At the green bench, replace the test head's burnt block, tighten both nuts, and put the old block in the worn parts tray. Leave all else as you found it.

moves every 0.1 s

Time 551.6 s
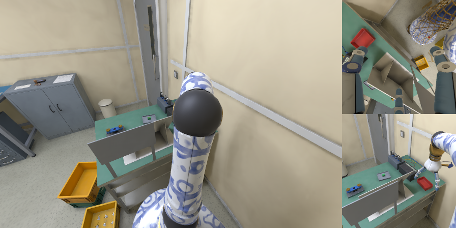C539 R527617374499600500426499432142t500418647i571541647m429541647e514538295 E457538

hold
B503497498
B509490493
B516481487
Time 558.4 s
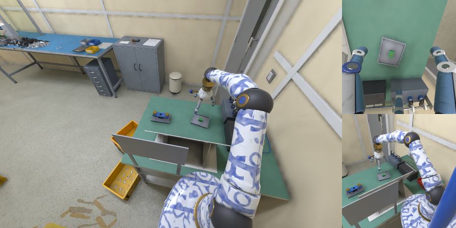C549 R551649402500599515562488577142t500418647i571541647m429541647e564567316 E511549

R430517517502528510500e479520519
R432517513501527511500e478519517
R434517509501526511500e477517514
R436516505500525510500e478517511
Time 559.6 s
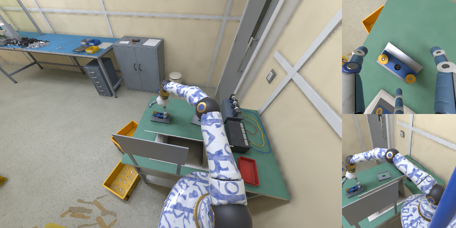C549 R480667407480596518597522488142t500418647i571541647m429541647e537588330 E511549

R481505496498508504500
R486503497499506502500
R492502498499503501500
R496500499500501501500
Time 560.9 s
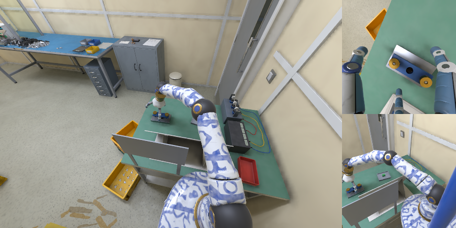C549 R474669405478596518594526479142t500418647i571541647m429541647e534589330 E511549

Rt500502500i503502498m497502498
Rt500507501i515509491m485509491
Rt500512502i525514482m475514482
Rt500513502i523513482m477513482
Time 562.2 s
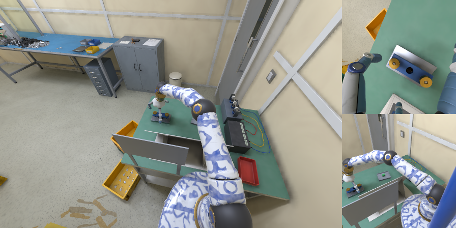C549 R474669405478596518594526479142t500450646i598556627m402556627e534589330 E511549

R500510497499500500500t500502498
R500519495t500503498
R499527496t500505498e501512504
R500529498t500506498e500515505
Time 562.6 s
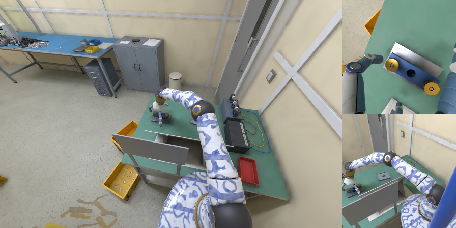C549 R473678404478596517594526479142t500454643i598556627m402556627e534592331 E511549

R500523499t500506497e500513504
R500515499t500503498
R501508499t500502497
Rt500497497
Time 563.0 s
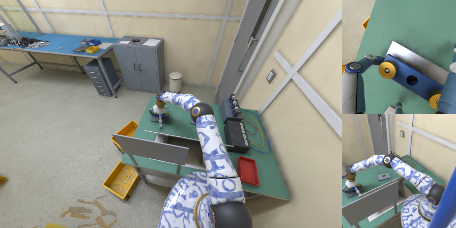C549 R473684403478596517594526479142t500457640i598556627m402556627e534596332 E511549

Rt500493496
Rt500494496
R501499500t500504496
R505499499t500510499
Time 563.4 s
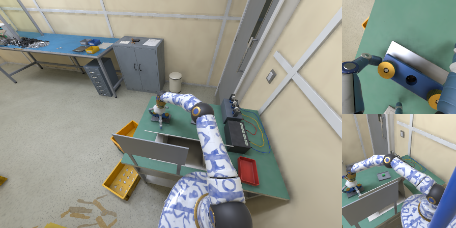C549 R474684403478596517594526479142t500455635i598556627m402556627e535596332 E511549

R510499498t500511499
R515500497500500499500t500513497
R519501497t500515497
R523500496t500520497
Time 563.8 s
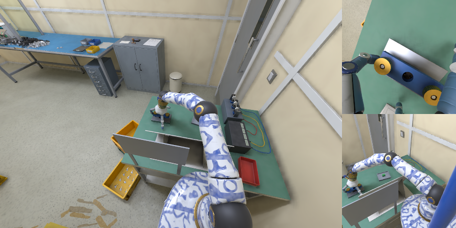C549 R478684402478596518594525479142t500447638i598556627m402556627e538594331 E511549

R527500495t500526497
R529500495
R530501495
R532501494
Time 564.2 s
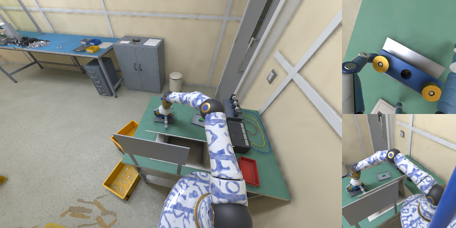C549 R485683400478596518595526480142t500445642i598556627m402556627e544589330 E511549

R531501494
R524501497
R515501499499501500500
hold
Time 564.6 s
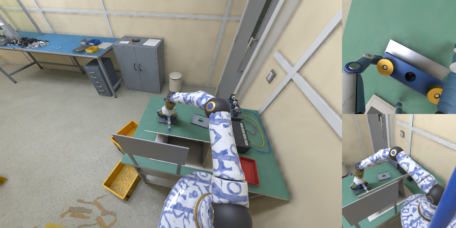C549 R490683399478596517594525479142t500455641i598556627m402556627e548587330 E511549

Rt500522495
hold
hold
hold
R518502498e513499499
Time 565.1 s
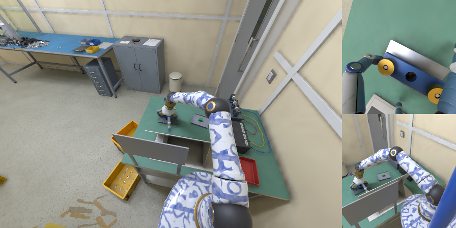C549 R490683399478596517594526479142t500455642i598556627m402556627e548587330 E511549

R527502497t500521494e520497498
R532502496
R534502495
R534502495
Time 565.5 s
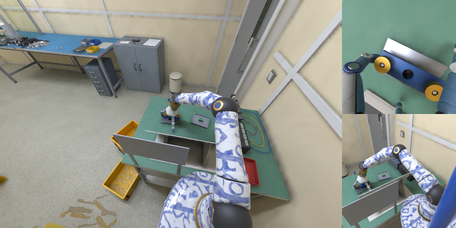C549 R498683398478596518594526480142t500449643i598556627m402556627e554585329 E511549

R533502495
R533502495
R532502496
R525501497
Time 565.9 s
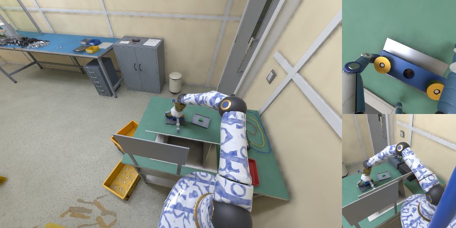C549 R506684396478596518595525480142t500450643i598556627m402556627e560583327 E511549

hold
hold
hold
hold
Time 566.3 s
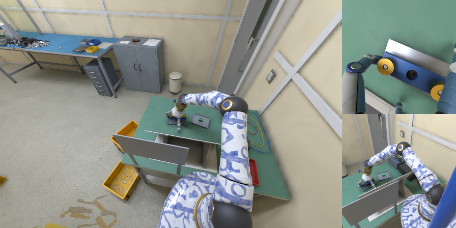C549 R507684396478596517595525479142t500456642i598556627m402556627e561583326 E511549

hold
Rt500521494
R509501500t500522495
Rt500522495
R508501500t500523494
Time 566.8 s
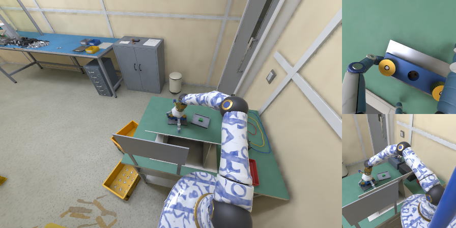C549 R507683396478596517594526479142t500459643i598556627m402556627e561583326 E511549

R500501502t500523494
R492499504t500523494
R490494504t500520494e493502502
R492486503t500517494e496497499
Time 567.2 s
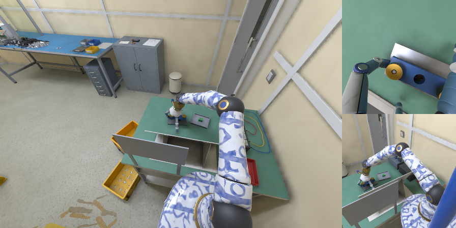C549 R503683397478596517595525479142t500474641i598556627m402556627e558583327 E511549

R497470502t500515494e500488494
R500460501t500515494
R503471500t500514493
R501489500t500508496
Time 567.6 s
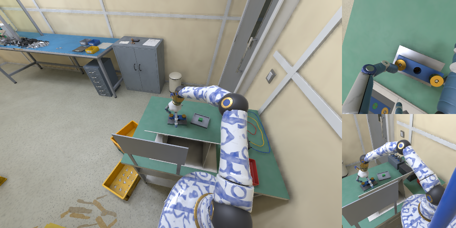C549 R502670398478596518594525479141t500491634i598556627m402556627e557578325 E511549

hold
hold
hold
hold
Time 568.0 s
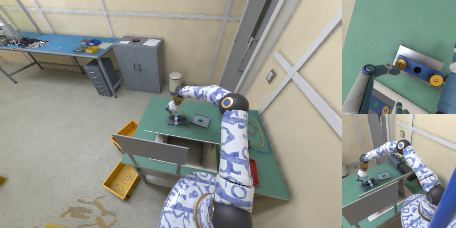C549 R502669397478596517594525479138t500495632i598556627m402556627e557578324 E511549

R500497500496506497500t500454516i468482520m532482520
R499494501492512494500t500444515i463479520m537479520
R497490502489518492500t500458508
R497489502488521490500t500483500i483490504m517490504
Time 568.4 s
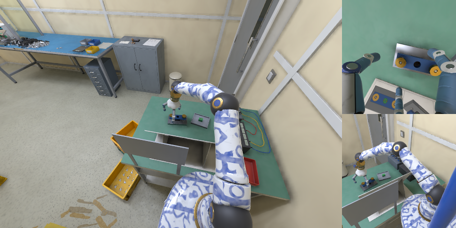C549 R502667398489599508590513457119t500444647i563537646m437537646e550579326 E511549

R497490502489519490500t500495500i488493501m512493501
R498492502492515491500t500498500i489494500m511494500
R499496501496508494500t500501500i490494500m510494500
Rt500503500i490494500m510494500
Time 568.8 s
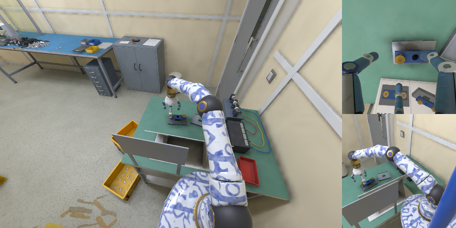C549 R501664398500600499581499442100t500442647i550529647m450529647e539584328 E511549

Rt500505500i489494500m511494500
R500499500500500500500t500506500i490494500m510494500
Rt500507500i490494500m510494500
R500500500t500507500i490494500m510494500
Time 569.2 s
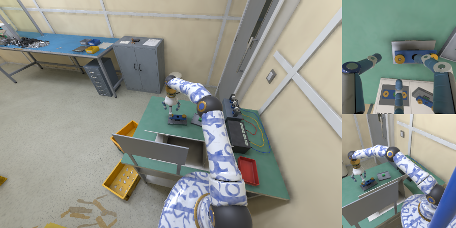C549 R501664398500600499581499442076t500450647i538522647m462522647e538584328 E511549

Rt500507500i490494500m510494500
Rt500510500i491495500m509495500
Rt500512500i496497500m504497500
Rt500512500i497498500m503498500
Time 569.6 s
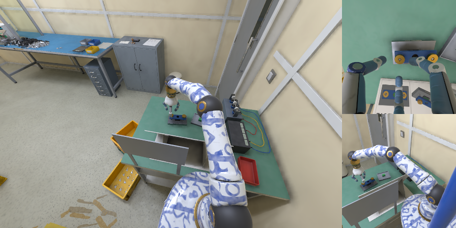C549 R501664398500600499581499442054t500462647i529517647m471517647e538584328 E511549

Rt500506498i490495497m510495497
Rt500519493i473485488m527485488
R501508499t500506498i494497498m506497498
R501522499500501500500t500498502i509505503m491505503
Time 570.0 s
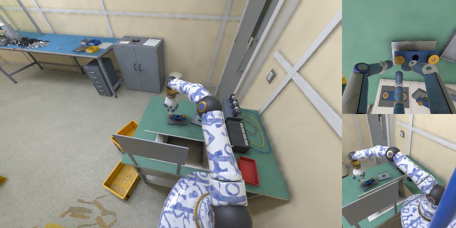C549 R501667398500600499581499441023t500475643i514509642m486509642e538584328 E511549

R501527499e504511504
R500522499t500495502
R500513500
R500505500
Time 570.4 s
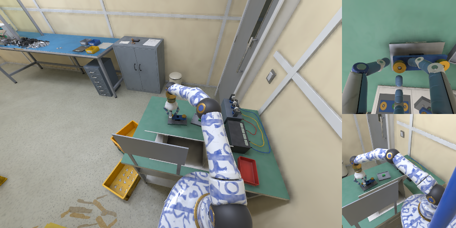C549 R501675398501600499581499441047t500468646i527516646m473516646e539589330 E511549

hold
hold
hold
hold
R500500499500499500500t500505500i497498500m503498500
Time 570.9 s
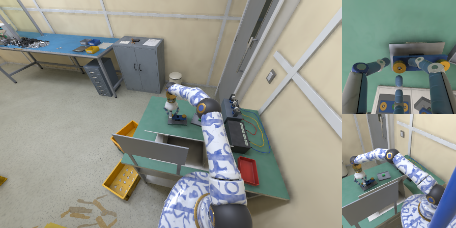C549 R501675398501600499581499441047t500468646i527516646m473516646e539589330 E511549

R500500499500498500500
R500499500500496500500t500505500i496498500m504498500
R500499500500493500500t500505500i496498500m504498500
R500500500500487500500t500505500i497498500m503498500
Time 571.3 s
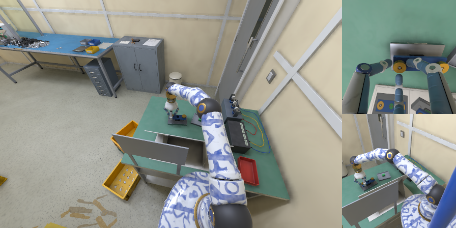C549 R501675398501600499586499448036t500475646i523513646m477513646e539588330 E511549

R500500500500481500500t500505500i497498500m503498500
R500499500500471500500t500505500i497498500m503498500
R500499499500461500500t500505500i497498500m503498500
R500499499500452500500t500505500i496498500m504498500e508505502
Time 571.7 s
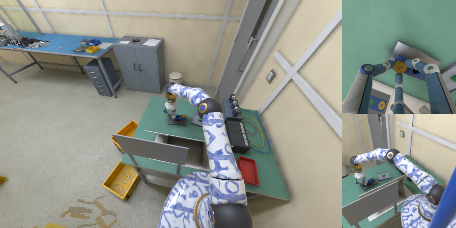C549 R501675397501600500600499495028t500480647i521512647m481511646e540589330 E511549

R500500500500446500500t500499500i501500500m504498500
R500500500500444501500
R499500500500443500500t500502499i499498499m501500500
R500499501500442500500t500509497i490494496m508496496e507509503
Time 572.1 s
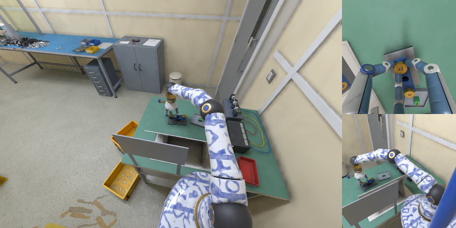C549 R502675397501600500571499571027t500481646i521512646m481510647e543591331 E511549

R500500501500442500500t500515494i482490492m516492491
R500500500500443500500t500516492i480488489m522489487
R500500500500443500500i482489490m522491488
R499500500500443500500
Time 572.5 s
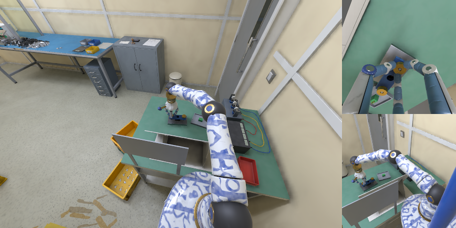C549 R503675398500600501493499600022t500484646i517510645m480507646e546594332 E511549

R499499500500442500500e505508502
R499500501500442500500m523492489
R499500501500443500500
R498500501500442500500
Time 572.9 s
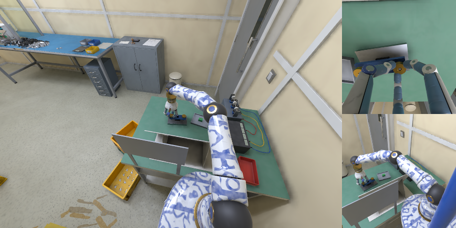C549 R503675398500600501420499560022t500483646i517510645m481507646e548597333 E511549

R497500500500442500500e502508503
R497499500500442500500i483490491m523494489
R497500499499442500500
R497500499500443500500
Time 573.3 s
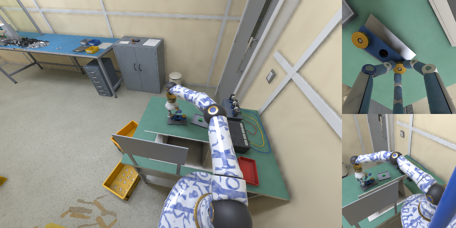C549 R503675399500600500402500478022t500483646i517509645m481507646e549599333 E511549

R497499498500443501500e503506502
R497499498499442501500
R497499497500442500500
R496499497500442500500e502505500
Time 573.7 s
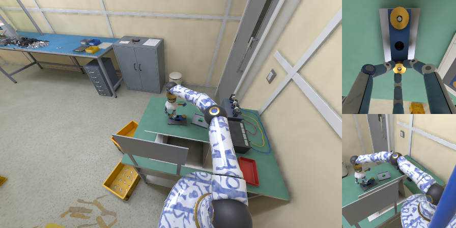C549 R502675399500600500453500412022t500482646i518508646m481507646e550601333 E511549

R497500497500442500500e501507502
R497500497500442500500
R498499497500446500500
R498499497499466500500t500517492i481493490m520494490
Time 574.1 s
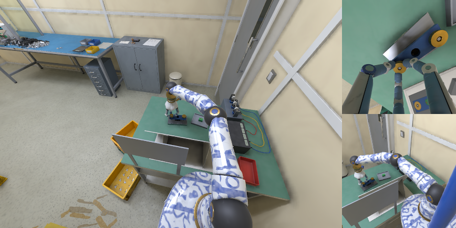C549 R501675399500600500530500405022t500482646i519507646m483508646e551603333 E511549

R499500497499487500500
R499500497500498500500
Ri479494490m519492490
hold
Rt500513494i484495493m514494493
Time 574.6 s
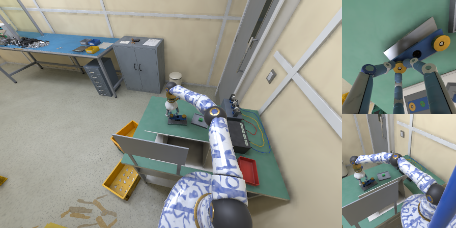C549 R501675399500600500535500406022t500483646i519508646m483508646e550603333 E511549

R499499497499503500500t500504498i494498498m505498498
R500499497499508500500t500499500i501500500m500501500
R500499497500518500500t500499500i501501500m499501500e502500500
R500500498500530500500t500499500i501502500m498501500
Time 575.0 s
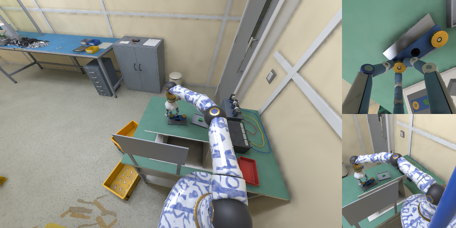C549 R501674399500600500522500403026t500479647i522507646m482509646e551603334 E511549

R500500498500543500500t500499499i501502500m498501500
R500500499500553500500t500496499i504504500m495503500e499497500
R500500499500557500500t500495499i503504500m496503500
R500500500500557500500t500495499i501503500m497503500
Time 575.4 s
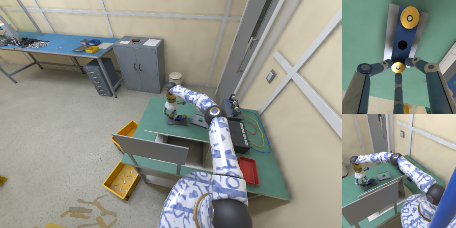C549 R501674399500600500452500412035t500475646i524511646m478511646e550602333 E511549

R499499500500557500500t500498500i499502500
R500499500500557500500e497497500
R500500500500557501500
R500500500500557501500
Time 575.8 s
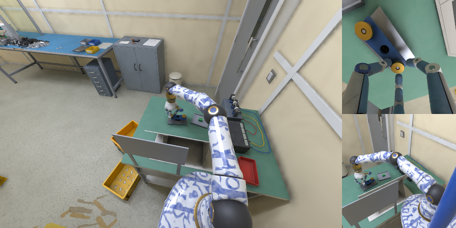C549 R502674399499600500402499478038t500473646i523513646m477513646e549599333 E511549

R500499499500557500500e498495499
R500499500499557500500
R500500500500557500500
R500500499500557500500
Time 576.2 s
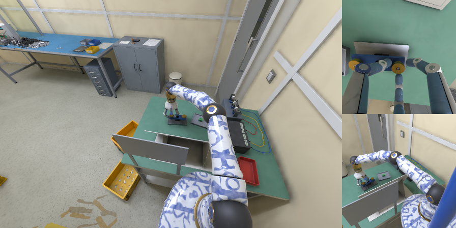C549 R502674398500600501420500559038t500473646i523513646m477513646e547597332 E511549

R500500499500557500500e499496498
R501500500500557500500
R501500500500557500500
R500499500500557500500
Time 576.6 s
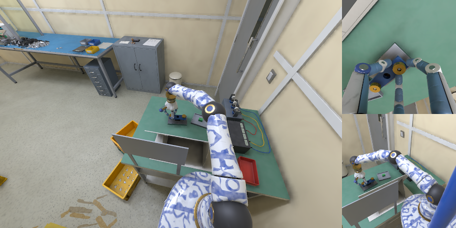C549 R502675398501600501492500600038t500473646i523513646m477513646e546595332 E511549

R500499500500557500500e496496499
R500499500500557500500
R501499500501557500500
R500499500501557500500
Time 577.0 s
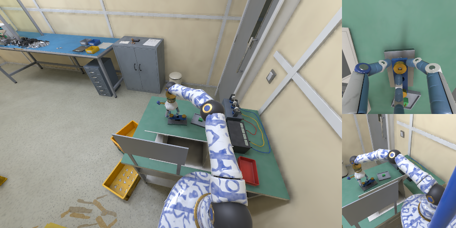C549 R502674397501600500570499572038t500473646i523513646m477513646e544592331 E511549

R500500500500557501500e496495499
R500500500500557501500
R500500500500557500500
R500500499500555500500e495495498
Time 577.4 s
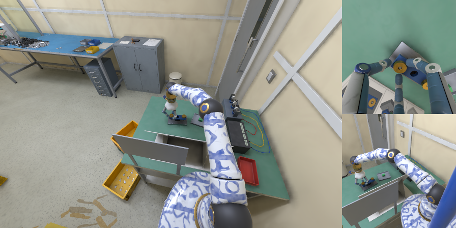C549 R501675398500600500600500495038t500473646i523513646m477513646e541590330 E511549

R500500500500545500500
R501499500500533500500
R500499500500520499500
R499500500500510500500
